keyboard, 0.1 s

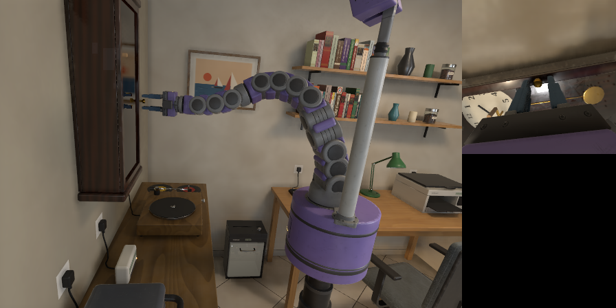R -333 117 1095, -100 1 1, 1 100 0, 36. Base. Camera 790, 2 27 96, 100 -8 0

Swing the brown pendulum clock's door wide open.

> a2
